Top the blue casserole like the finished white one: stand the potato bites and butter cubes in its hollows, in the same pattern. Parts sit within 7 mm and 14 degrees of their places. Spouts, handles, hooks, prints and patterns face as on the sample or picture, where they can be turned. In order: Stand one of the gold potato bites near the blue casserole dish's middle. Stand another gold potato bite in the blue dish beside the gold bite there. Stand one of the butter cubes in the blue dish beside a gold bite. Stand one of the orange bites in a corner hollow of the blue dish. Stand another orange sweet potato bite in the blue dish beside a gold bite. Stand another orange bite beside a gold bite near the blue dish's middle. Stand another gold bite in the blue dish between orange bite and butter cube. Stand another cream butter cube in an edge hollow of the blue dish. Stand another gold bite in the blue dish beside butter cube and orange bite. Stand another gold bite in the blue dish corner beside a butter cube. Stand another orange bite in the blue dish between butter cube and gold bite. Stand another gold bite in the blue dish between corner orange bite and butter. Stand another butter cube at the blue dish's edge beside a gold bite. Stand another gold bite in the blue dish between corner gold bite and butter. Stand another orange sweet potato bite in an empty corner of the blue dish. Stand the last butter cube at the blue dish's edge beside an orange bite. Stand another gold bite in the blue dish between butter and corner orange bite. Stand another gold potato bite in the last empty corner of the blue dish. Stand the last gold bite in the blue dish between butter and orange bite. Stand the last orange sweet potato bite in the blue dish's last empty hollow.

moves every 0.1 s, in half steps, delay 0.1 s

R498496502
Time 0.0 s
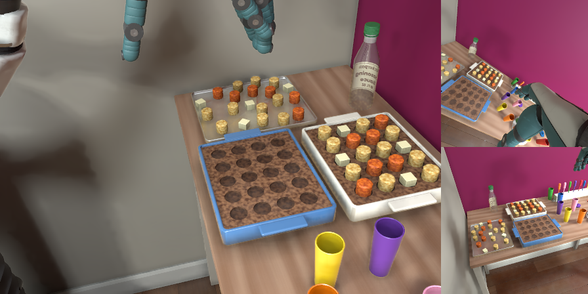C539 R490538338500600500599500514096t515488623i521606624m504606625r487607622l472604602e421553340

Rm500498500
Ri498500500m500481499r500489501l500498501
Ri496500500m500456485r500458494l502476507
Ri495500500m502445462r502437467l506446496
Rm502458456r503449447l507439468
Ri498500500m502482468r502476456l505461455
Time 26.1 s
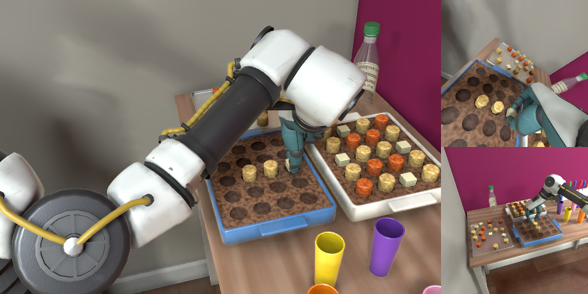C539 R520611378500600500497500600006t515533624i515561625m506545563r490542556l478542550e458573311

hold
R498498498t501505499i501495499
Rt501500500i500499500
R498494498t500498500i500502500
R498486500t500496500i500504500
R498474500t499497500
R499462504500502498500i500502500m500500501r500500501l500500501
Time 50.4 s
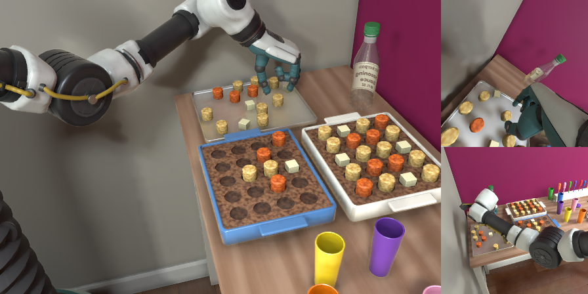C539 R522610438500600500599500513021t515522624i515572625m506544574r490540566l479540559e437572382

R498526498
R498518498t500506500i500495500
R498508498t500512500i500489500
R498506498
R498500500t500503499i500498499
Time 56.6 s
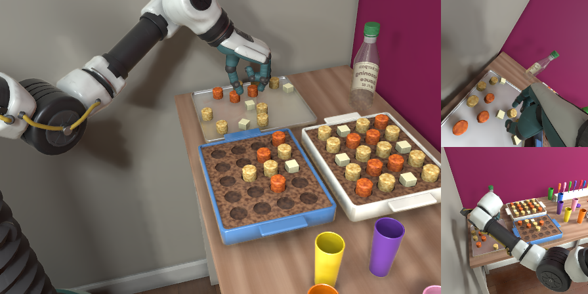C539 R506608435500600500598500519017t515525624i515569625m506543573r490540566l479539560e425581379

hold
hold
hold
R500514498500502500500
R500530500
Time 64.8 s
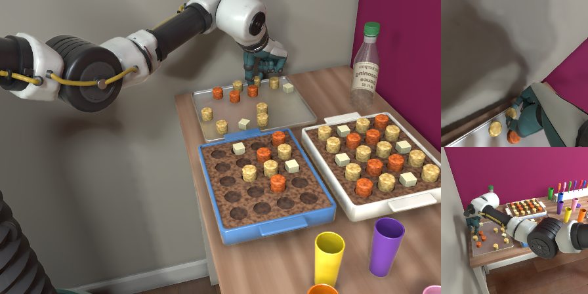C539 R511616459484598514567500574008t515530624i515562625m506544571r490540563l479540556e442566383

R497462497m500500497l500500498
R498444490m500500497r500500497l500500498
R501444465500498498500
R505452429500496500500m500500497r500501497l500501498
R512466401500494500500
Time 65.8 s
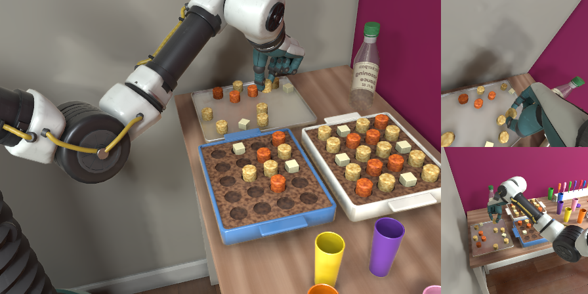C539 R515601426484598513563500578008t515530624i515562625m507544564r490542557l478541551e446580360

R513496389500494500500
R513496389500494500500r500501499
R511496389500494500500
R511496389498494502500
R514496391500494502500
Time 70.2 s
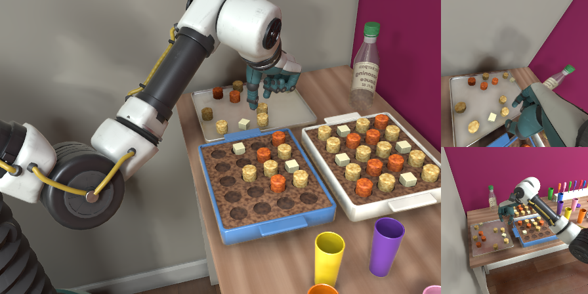C539 R510602418483598513562500579017t515525624i515569626m507543573r490540565l478539559e446586345

R472502600500504498500
R472504598500506498500
R470506598500506500500
R471512594500506500500
R476516581502504498500
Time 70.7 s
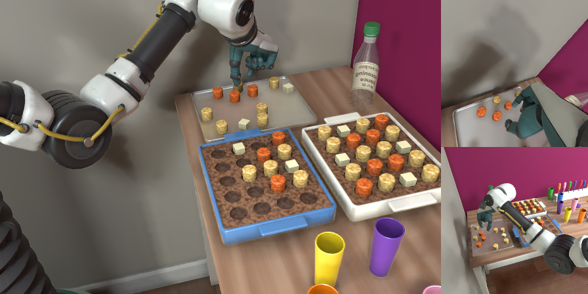C539 R502605446483598513565501576017t515525624i515569626m507543574r490540566l478539559e435580373

R482520559502504498500
R489520535
R494516518
R495510505
R496502501
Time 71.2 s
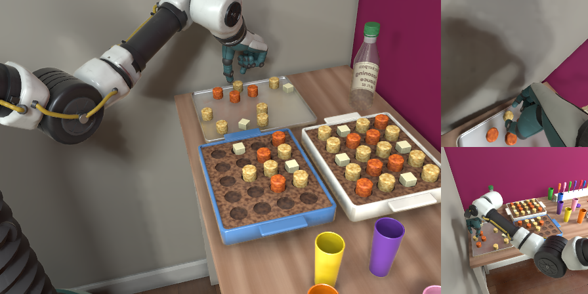C539 R500610455484598514567500575017t515525624i515569626m507543574r490540566l478539559e433577379

hold
hold
R500508500500502500500
R502520500
R502524500
R500518498t500505500i500495500
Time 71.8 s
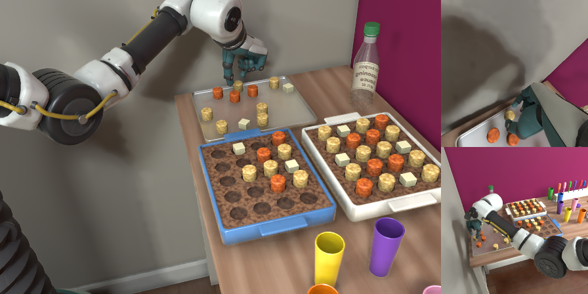C539 R500612456484598514567500574017t515525624i515569626m507543574r490540566l478539559e432578379

R498508498
R496504499i500494500
Rt500504500i500494500
Rt500501499i500497499
R498498500t500505498i501494498m500500499r500500499l500500499
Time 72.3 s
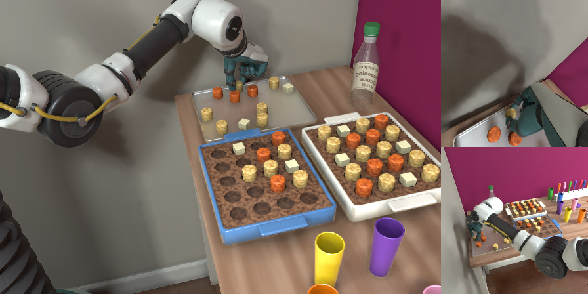C539 R501616455484598514567500574010t515529624i515564626m507543574r490540566l478539559e432578378

Rt501510497i502490496m500500497r500500497l501500497
Rt501512497i502490497
R498490500m500500497r500500497
R498480498500498498500m500500497r500500497l501500498
R497462497m500500497l500500498
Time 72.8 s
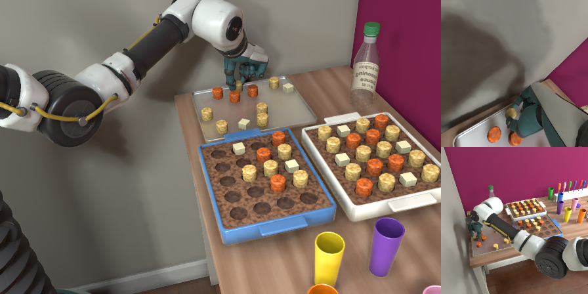C539 R501616455484598514567500574008t515530624i516562625m507544571r490540563l479539557e432578378

R496448491m500500497r500500497l500500498
R491442469500498500500m500500497r500500497l500500498
R486450433500494500500
R482464406500492500500m500500497r500501498l500501498
R482476395500492500500
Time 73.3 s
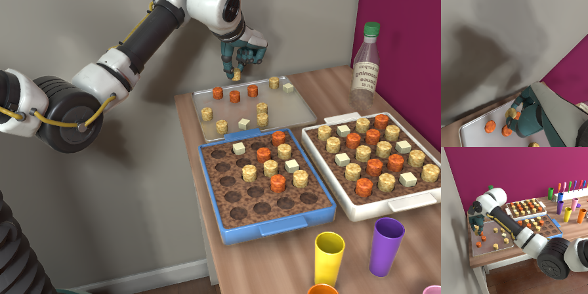C539 R499604446485598514565499576008t515530624i516563625m507544566r490540559l479539553e432583371

R481484392498492500500
R479490392498492500500m500501498r499501499l500501499
R479494394500492502500
R481496394500492502500
R483496391498492502500t502510497r500501499l500501499
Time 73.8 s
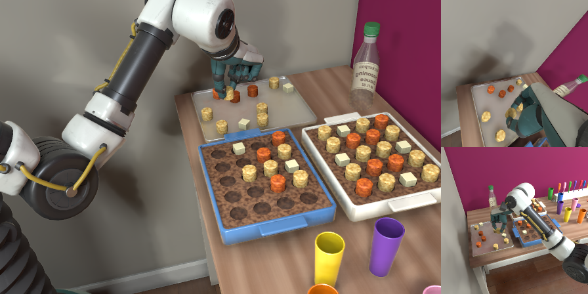C539 R495601421485598513560499580009t515530624i516563625m507545563r490542557l478541552e434592351

R481498392498492500500
R481500402500494500500
R483504420500494502500
R488506443
R492508465
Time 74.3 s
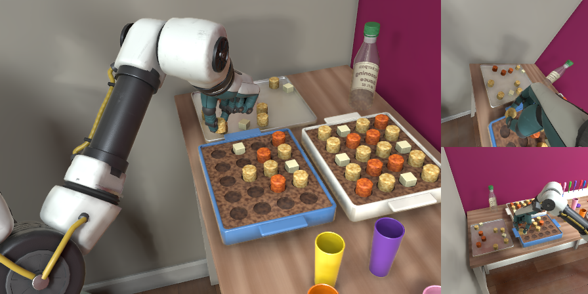C539 R491602395484598511555499583009t516530624i516563625m507545563r490542556l478542551e441589312

R494506483500498500500
hold
R498498498
hold
hold
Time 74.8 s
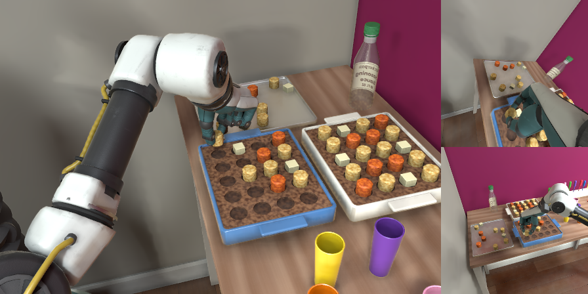C539 R490603390483598511554500584009t516530624i516563625m507545563r490542556l478542551e442584302

R500510500
R500522500500500502500
R500526500
R498520500
R498514500
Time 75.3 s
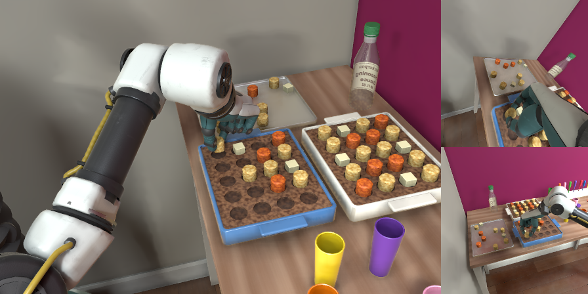C539 R490607390482598511554500584009t516530624i516563625m507545563r490542556l478542551e441585303

R496508501
hold
hold
hold
R498498500500502498500t501505499i500495499
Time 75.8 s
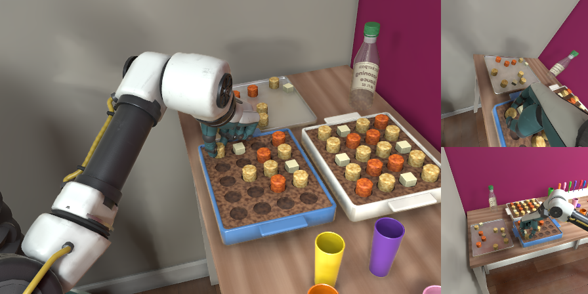C539 R490610390482598511554500584009t516530624i516563625m507545563r490542556l478542551e439586303

Rt499500500i500499500
R498494500t500498500i500502500
R498488500t500496500i500504500
R498474500
R499464504500500498500t500499500i500501500m500500501r500500501l500500501
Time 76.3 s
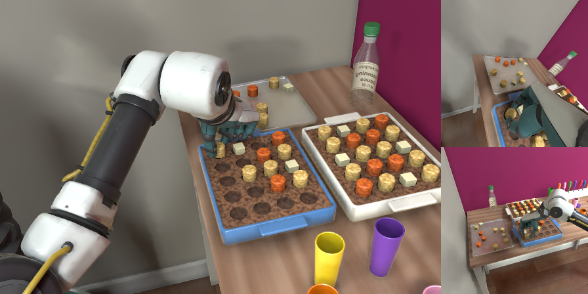C539 R490608390483598511555500584014t515526624i516567625m507545563r490542556l478542551e440586303

R506464529496498493500t500496500i500504500m500499506r500500503l500498504
R514472558493494487500m500498507r500499503l500499503
R523480589490492484500m499498507r500498507l501499504
R526488605488490482500m499500506
R528494611488490484500r500500504l501498504
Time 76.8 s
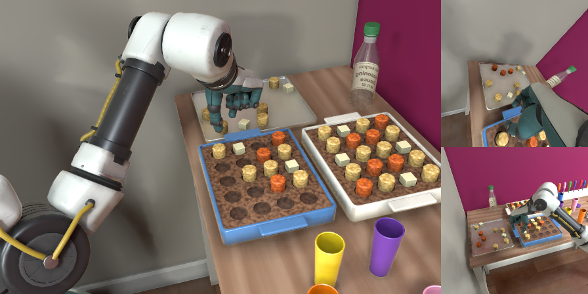C539 R495602403491599506552499586019t515523624i516570625m506542570r490541562l478541555e438592325

R528496611490490484500i500501500r500500502
R529498608493490487500i499501500m500501502r500500502l500499503
R531502606499490494500
R533508605500492498500
R532514602502492498500
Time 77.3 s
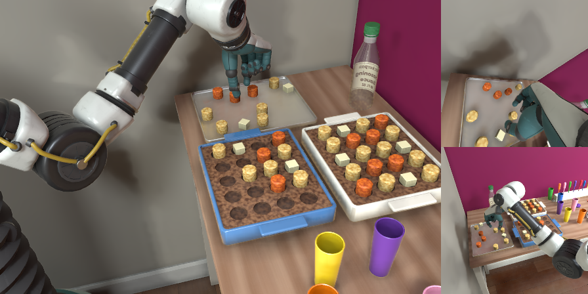C539 R503603431499600500543500590020t515523624i515572626m506544574r490540566l478539559e435586363

R525518587502492498500
R520522565502494498500
R512524538
R506522517502498498500
R501512504
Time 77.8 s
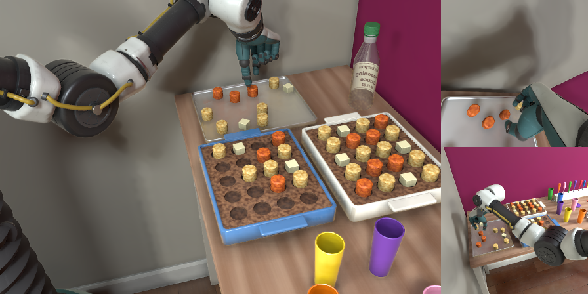C539 R508609449500600500538500592020t515523624i515572626m506544574r490540566l478539559e440574377

hold
hold
hold
R498512500
R496526501500500502500
R496528499
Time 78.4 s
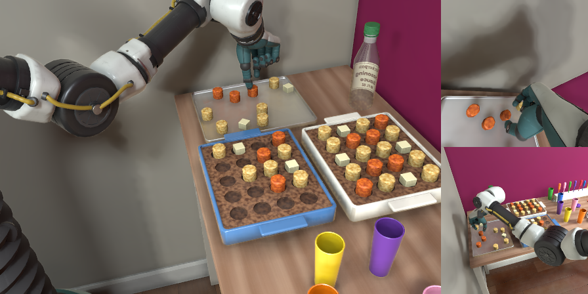C539 R509612450501600500538500593020t515523624i515572626m506544574r490540566l478539559e440574377

R498518498t500505501i500494500
R496512501t500511501i501488500
R496506501
Rt500505499i500494499m500500499
R498498498t501508497i501492497m500500497r500500497l501500498
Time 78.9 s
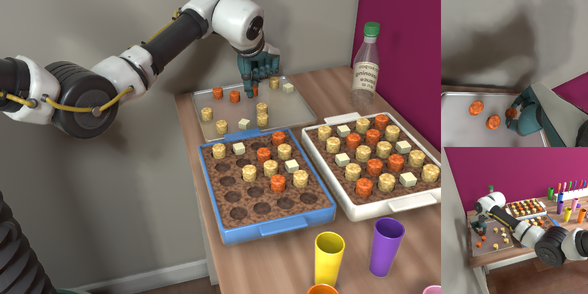C539 R509616450500600500538500593009t515530625i516564626m506544574r490540566l478539559e439574377

Rt501511496i502489496
Rm500500497r500500497l501501497
Rt500511497i501489497m500500497r500500497l501501497
R498490500m500500497
R496478499t501511497m500500497r500500497l500500498
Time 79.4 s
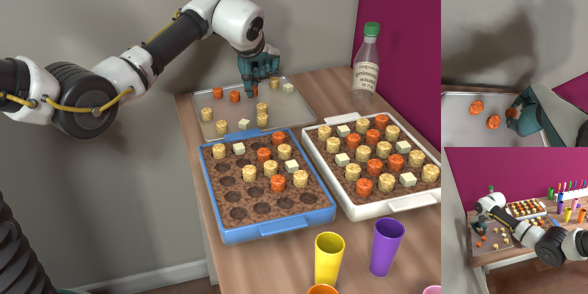C539 R509617449500600500538500593008t515530624i516563625m506544571r490540562l479540556e439574377

R495460497500502498500
R494446493m500500497r500501497l500500498
R494440471500504500500
R492446434500506500500m500500497r500501497l500501498
R488464404500508500500
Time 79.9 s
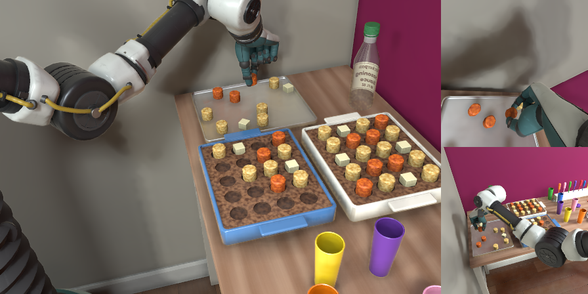C539 R508607447500600500539500592008t515530624i515563625m506544566r490541558l479540553e439575376

R485476393500508500500m500500497r500501498
R482484389500508500500
R482490389498508502500m500501498r499501499l500501499
R484492389498508502500
R487494390498508500500
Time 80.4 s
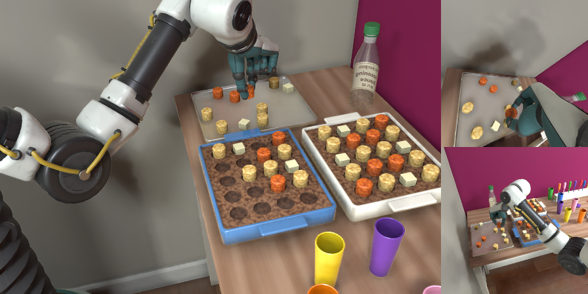C539 R504601418500600500547499588009t515530624i515563625m506545563r490542556l478541551e439589349

R487498390500508500500
R484500389500510500500
R485500399500508502500
R487502419498506502500
R489506441
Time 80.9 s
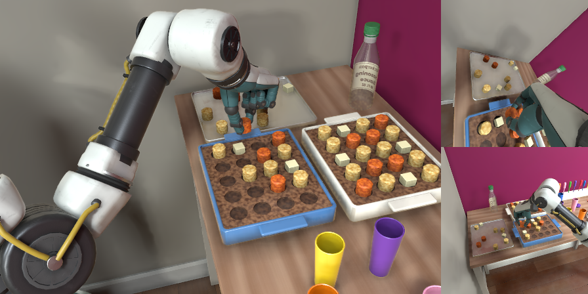C539 R502601393501600501553499585009t515530624i515563625m506545562r490542556l478542551e442589318

R492508465500502500500
R494506483500502500500
hold
R498498498
hold
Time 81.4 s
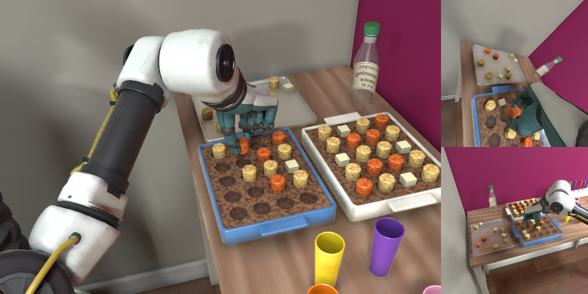C539 R500604383500600500555500584009t515530624i515563625m506545562r490542556l478542551e443583302

hold
R500512500
R500526500
R500532500
R498522500502500500500
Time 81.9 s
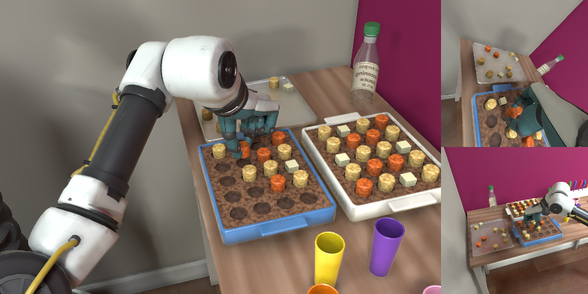C539 R500607383500600500555500584009t515530624i515563625m506545562r490542556l478542551e442584303

R498516500
R498508500
R498502500
hold
hold
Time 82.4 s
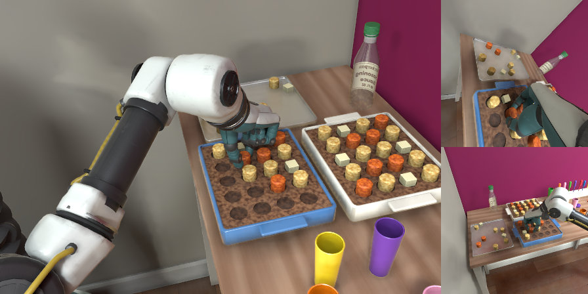C539 R501611383500600501555499584009t515530624i515563625m506545562r490542556l478542551e440586303

R498498500498500500500t500508498i501492498r500501500
Rt500503499i500497499r500501500
R498494500t500499500i500501500r500499500
R498488500t500497500i500503500r500499500
R498476500t500495500i500505500
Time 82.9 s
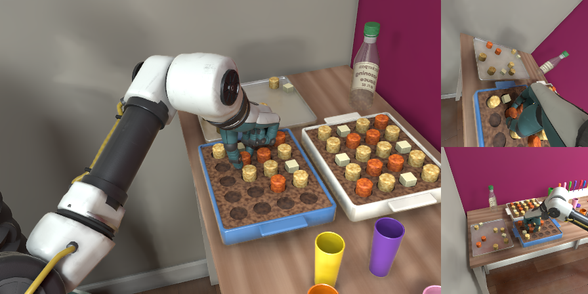C539 R501611383500600500555500584011t515529624i515564625m506545562r490542556l478542551e440586303

R499464504t500496500
R503460524m500499504r500500503l500499501
R510464549500504500500t500497500i500504500m500499506r500499504l501498505
R518476576500506500500i500503500r500499508l500499504
R524486595500508498500m500500506l501498504
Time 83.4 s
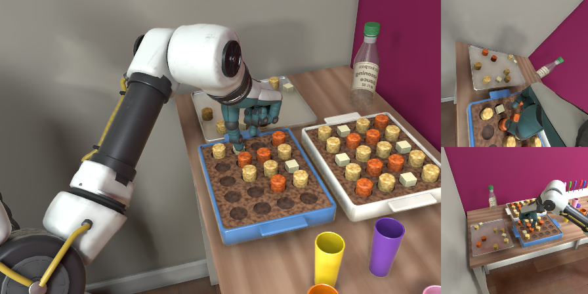C539 R503603390500600500556500583018t515524624i515570625m506544567r490541559l478540554e442587312

R526494603500508498500m500500506l501498503
R524496603500508500500t500499500r500500502l501499503
R524496601500508500500r500500502
R526494603500508498500m500500502
R528496602500508498500l500500501
